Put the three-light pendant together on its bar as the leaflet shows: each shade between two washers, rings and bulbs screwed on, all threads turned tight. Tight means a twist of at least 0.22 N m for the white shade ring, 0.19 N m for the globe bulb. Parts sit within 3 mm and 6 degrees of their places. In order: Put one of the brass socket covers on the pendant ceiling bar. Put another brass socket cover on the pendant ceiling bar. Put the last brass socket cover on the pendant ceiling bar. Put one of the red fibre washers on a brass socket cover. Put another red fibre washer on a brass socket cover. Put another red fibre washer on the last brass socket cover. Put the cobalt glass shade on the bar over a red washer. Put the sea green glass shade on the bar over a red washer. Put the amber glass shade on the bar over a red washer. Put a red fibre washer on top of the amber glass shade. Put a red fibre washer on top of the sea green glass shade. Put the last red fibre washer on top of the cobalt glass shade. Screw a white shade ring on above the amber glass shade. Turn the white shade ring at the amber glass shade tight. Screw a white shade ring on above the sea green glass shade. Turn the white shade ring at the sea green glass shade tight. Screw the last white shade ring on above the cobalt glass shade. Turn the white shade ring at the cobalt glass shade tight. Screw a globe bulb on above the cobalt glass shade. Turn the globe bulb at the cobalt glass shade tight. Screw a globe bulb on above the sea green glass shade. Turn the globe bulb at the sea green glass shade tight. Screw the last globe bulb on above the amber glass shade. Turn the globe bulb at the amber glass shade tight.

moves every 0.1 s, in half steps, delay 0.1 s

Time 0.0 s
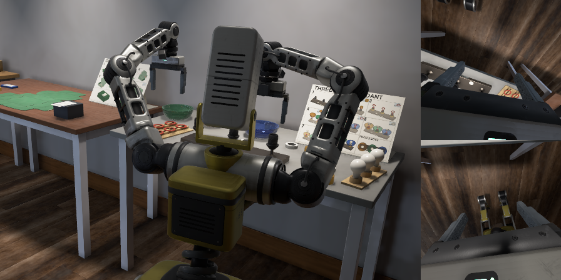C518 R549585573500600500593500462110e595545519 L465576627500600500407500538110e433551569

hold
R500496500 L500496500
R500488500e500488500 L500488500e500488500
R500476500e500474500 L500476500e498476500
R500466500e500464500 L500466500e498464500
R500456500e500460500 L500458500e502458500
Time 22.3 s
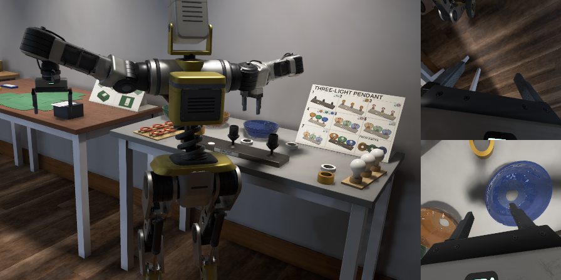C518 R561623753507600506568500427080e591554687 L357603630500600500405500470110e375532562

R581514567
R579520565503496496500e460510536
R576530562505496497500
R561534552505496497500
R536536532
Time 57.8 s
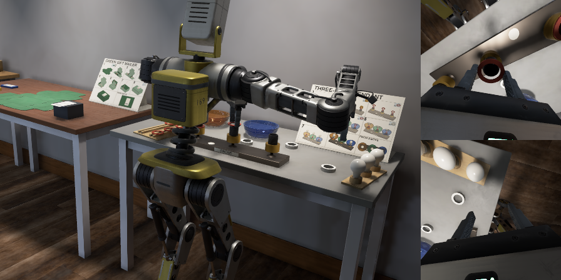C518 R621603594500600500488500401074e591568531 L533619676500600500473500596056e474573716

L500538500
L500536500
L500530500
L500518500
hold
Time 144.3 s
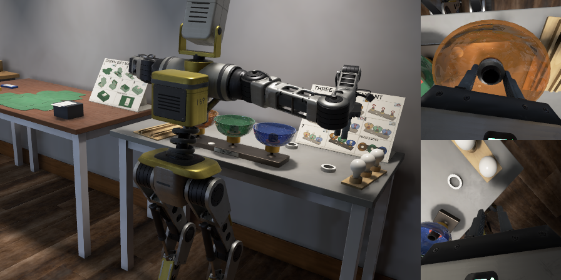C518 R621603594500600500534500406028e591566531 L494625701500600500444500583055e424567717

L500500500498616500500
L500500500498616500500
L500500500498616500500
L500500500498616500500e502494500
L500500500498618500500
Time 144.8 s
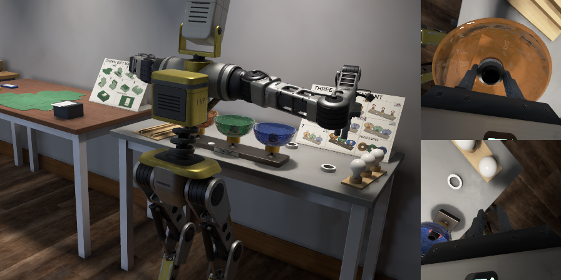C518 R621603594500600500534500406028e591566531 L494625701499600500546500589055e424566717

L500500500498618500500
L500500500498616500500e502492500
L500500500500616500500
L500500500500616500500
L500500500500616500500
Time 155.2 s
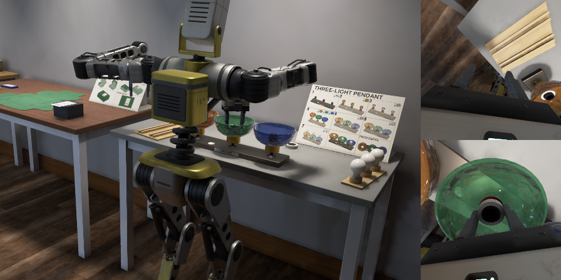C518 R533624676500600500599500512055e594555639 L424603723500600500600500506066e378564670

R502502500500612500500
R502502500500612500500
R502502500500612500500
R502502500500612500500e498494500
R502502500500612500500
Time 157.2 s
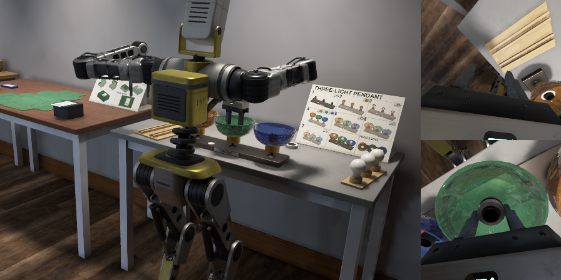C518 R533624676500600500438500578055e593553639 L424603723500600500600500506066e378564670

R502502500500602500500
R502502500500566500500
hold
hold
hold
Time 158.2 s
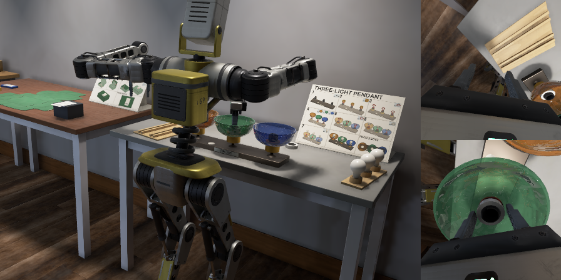C518 R533625676500600500504500600066e593552640 L424603723500600500600500506066e378564670

R498500500500428500500
R500500500500396500500
R500500500500386500500
R500498500500386500500
R500500500500386500500e502498498
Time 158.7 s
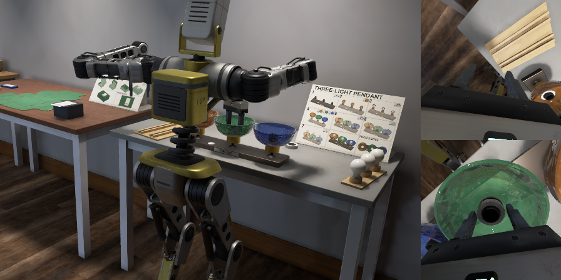C518 R533625676500600500433500574066e593553640 L424603723500600500600500506066e378564670

R502500500500386500500
R502500500500386500500
R500500500500386500500
R500500500500386500500
R500500500500384500500
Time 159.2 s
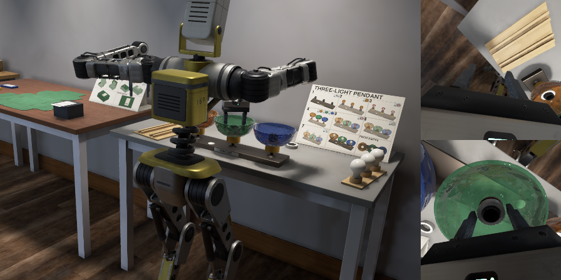C518 R533624676500600500403500477066e593554639 L424603723500600500600500506066e378564670

R500500500500384500500e500498500
R500500500500386500500
R500500500500386500500
R500500500500386500500
R500500500500386500500
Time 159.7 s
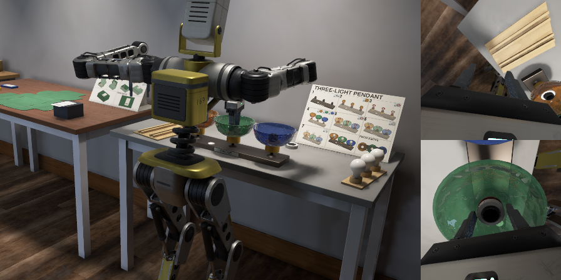C518 R533624676500600500474500403066e593554640 L424603723500600500600500506066e378564670

R500500500498386500500
R500500500498386500500
R500500500500384500500e502496498
R500500500500384500500
R500498502500386500500
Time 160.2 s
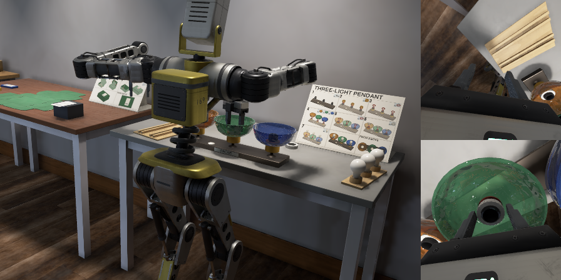C518 R533624676501600500573500431066e593555640 L424603723500600500600500506066e378564670

R500500502500386500500
R500500500500412500483
R500500498498456500500
hold
hold
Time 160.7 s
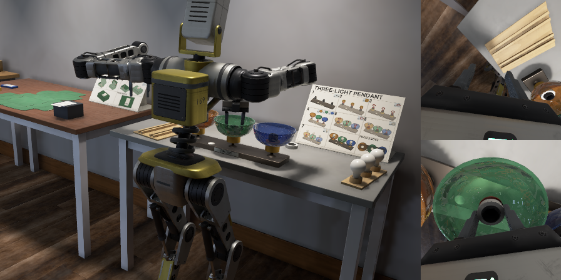C518 R533624676501600500600499497055e593555640 L424603723500600500600500506066e378564670

R500500500500526500493
R500500500500572500504
R500500500500604500500e502494498
R500500500500614500500
R500500500500614500500
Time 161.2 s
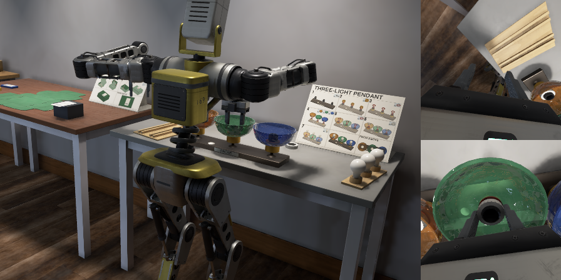C518 R533624676500600500589500453055e593555640 L424603723500600500600500506066e378564670

R500500500500614500500
R500500500500614500500
R500500500500616500500e498492500
R500500500500616500500
R500500500500614500500
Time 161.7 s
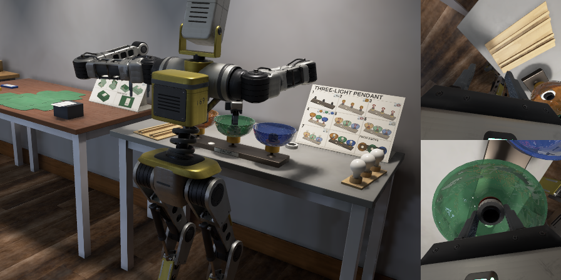C518 R533625676500600499491499400055e593554640 L424603723500600500600500506066e378564670

R500500500500614500500
R500500500500614500500
R500500502500614500500
R500500502500616500500
R500500502500616498500
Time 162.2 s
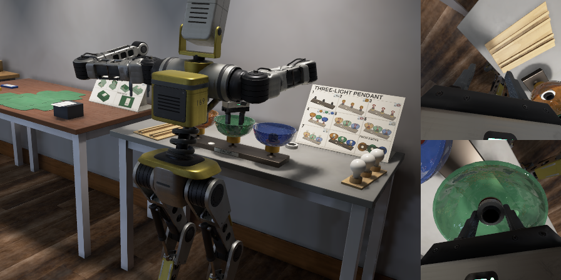C518 R533625676499600500408499460055e593554639 L424603723500600500600500506066e378565670

R500500502500614500500
R500500502500614500500e498492502
R502500502500616498500
R502500502500616500500
R502500502500614500500
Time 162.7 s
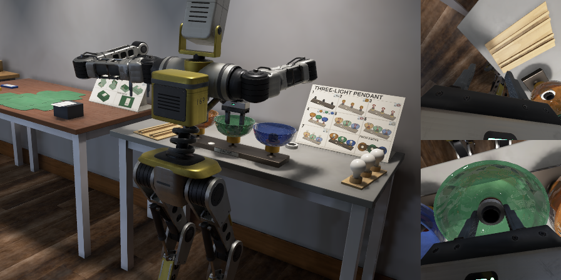C518 R533625676499600500421499562055e593553639 L424603723500600500600500506066e378564670

R502500502500614498500
R502500502500614498500
R502500500500590500500e496490501
R502500500500544500500
hold
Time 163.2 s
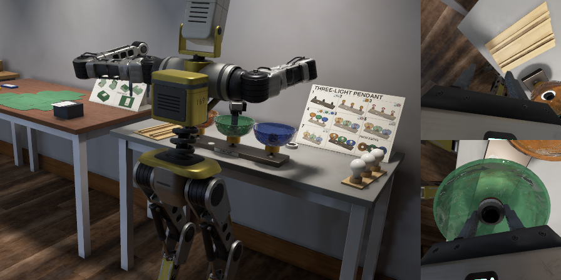C518 R533625676500600501502499600055e593552640 L424603723500600500600500506066e378564670

hold
R502500500500500498512
hold
R502500500500500500500
hold
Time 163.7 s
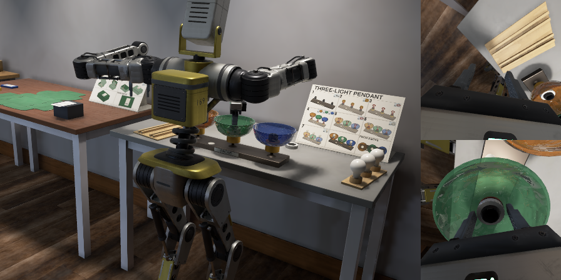C518 R533625676500600501503499600067e593552640 L424603723500600500600500506066e378564670

R498500500500492500500
R498500500500452500500
R500500500500410500500
R500500500500390500500
R500500500500386500500
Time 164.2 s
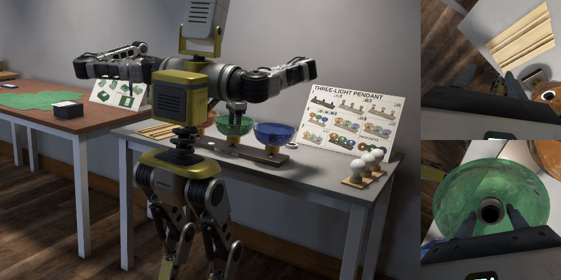C518 R533625676500600501460499592067e593552639 L424603723500600500600500506066e378564670

R500500500500386500500
R500500500500386500500
R500500500500384500500
R500500500500384500500
R500500500500386500500e498496502
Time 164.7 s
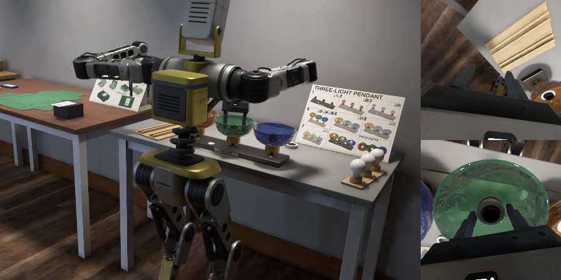C518 R533625676499600500402499519067e593554639 L424603723500600500600500506066e378564670

R500500500500386500500
R500500500500386500500
R500500500500386500500
R500500500500386500500
R500500500500384500500
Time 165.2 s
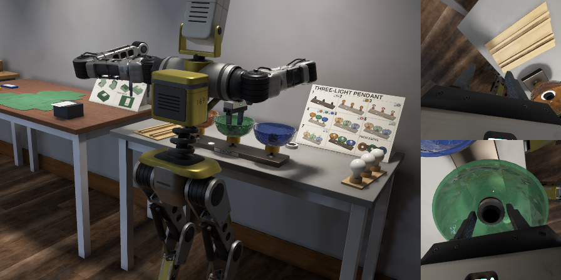C518 R533625676500600500445499417067e593554640 L424603723500600500600500506066e378564670

R500500500500384500500
R500500500500386500500e500496500
R500500500500386500500
R500500500500386500500
R500500500500386500500
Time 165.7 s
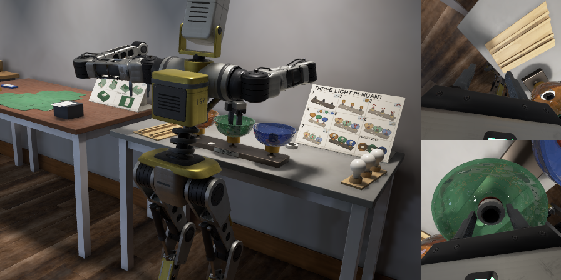C518 R533625676500600500537500407067e593554640 L424603723500600500600500506066e378564670

R500500500500386500500
R500500500500386500500
R500500500500392500483
R500500500500432500500
hold
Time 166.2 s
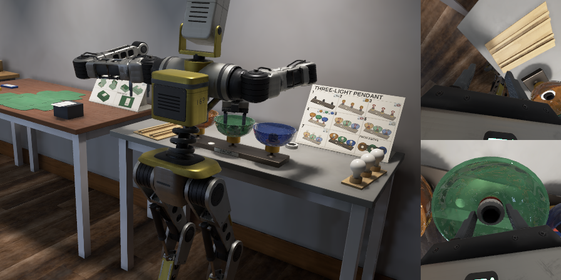C518 R533625676500600500600500493055e593555640 L424603723500600500600500506066e378564670

hold
R500500500500508500500
R500500500500546500493e500492500
R500500500500590500504
R500500500500612500500
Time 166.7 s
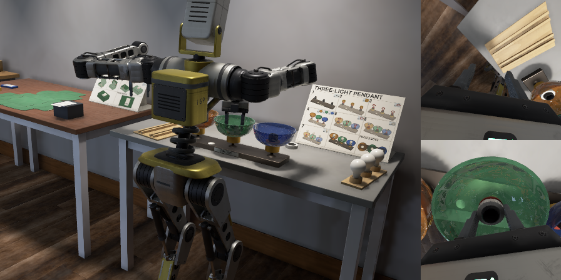C518 R533625676500600500598500482054e593555640 L424603723500600500600500506066e378564670

R500500500500614500500
R500500500500614500500
R500500500500614500500e502494498
R500500500500616500500
R500500500500616500500
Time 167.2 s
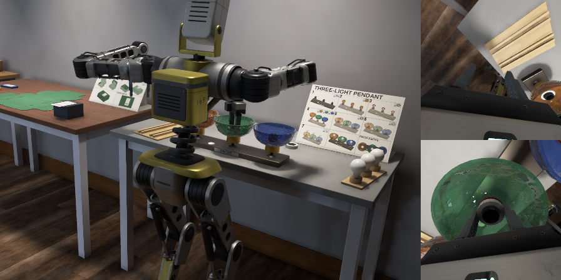C518 R533625676500600500523500403054e593555640 L424603723500600500600500506066e378564670

R500500500500614500500
R500500500500614500500e500496500
R500500500500614500500
R500500500500614500500
R500500500500616500500
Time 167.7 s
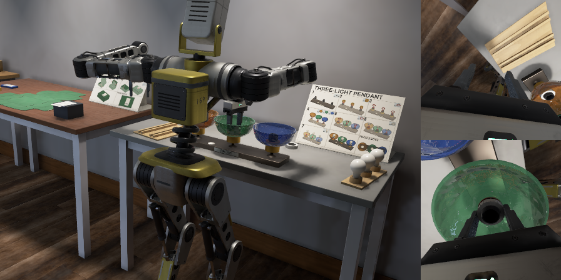C518 R533625676500600500426500433054e593554640 L424603723500600500600500506066e378563670

R500500500500616500500e498492500
R500500502500614500500
R500500502500614500500
R500500502502616500500
R500500502500616500500
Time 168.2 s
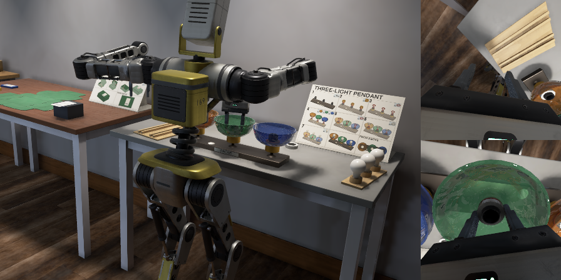C518 R533625676499600500406500533054e593553640 L424603723500600500600500506066e378564670

R502500502500614500500
R502500500500614500500
R502500500500614500500
R502500500500606500500
R502500500500568498500
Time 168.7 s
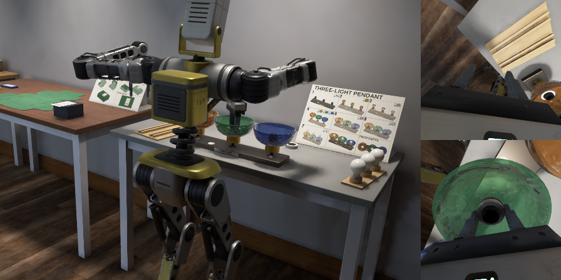C518 R533625676500600500483500599054e593554639 L424603723500600500600500506066e378564670

hold
R502500500500504500500
hold
R502500500500500498512
hold
hold
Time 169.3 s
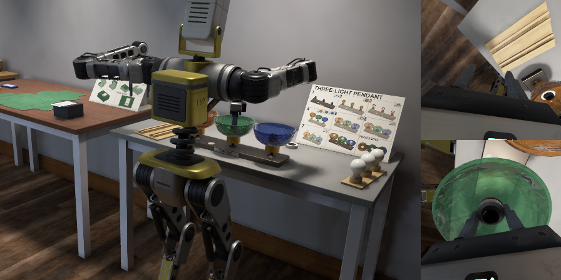C518 R533625676500600500504500600054e593554640 L424603723500600500600500506066e378564670

hold
R498500500500492500500
R498500500500450500500
R500500500500408502500e502496498
R500500500500388500500
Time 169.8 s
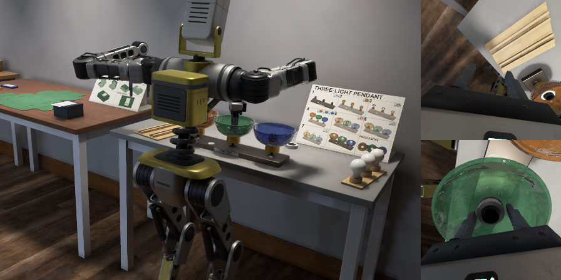C518 R533625676501600500497500600066e593554640 L424603723500600500600500506066e378564670

R500500500500384500500
R500502500500382500500
R500500500500384500500
R500500500500384500500
R500500500500384500500
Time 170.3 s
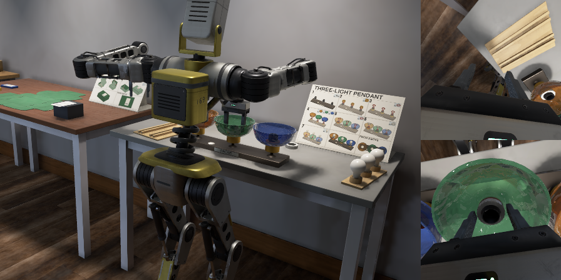C518 R533625676500600500407500537066e593554640 L424603723500600500600500506066e378563670

R500500500500384500500
R500500500500382500500
R500500500500382500500
R500500500500384500500e500496500
R500500500500384500500
